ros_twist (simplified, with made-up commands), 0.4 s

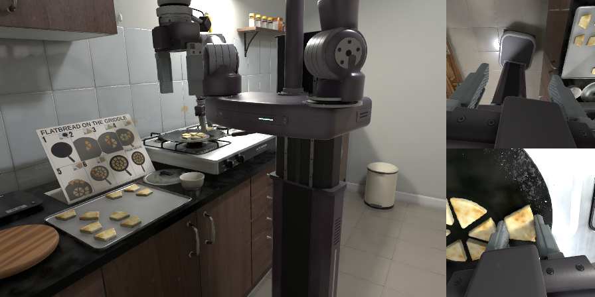R -249 -651 168, -13 -2 -99, -98 -17 13, 42. L 348 5 426, 0 0 -100, 0 -100 0, 94. Base. Camera 709 532 464, -64 -72 -26, -74 67 -4

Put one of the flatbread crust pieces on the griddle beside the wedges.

right_twist: {linear: {x: -0.003, y: 0.000, z: -0.020}, angular: {x: 0.01, y: 0.00, z: 0.00}}
right_gripper: {position: 0.057}
left_twist: {linear: {x: 0.000, y: 0.000, z: 0.000}, angular: {x: 0.00, y: 0.00, z: 0.00}}
left_gripper: {position: 0.094}
cmd_vel: {linear: {x: 0.000, y: 0.000}, angular: {z: 0.000}}
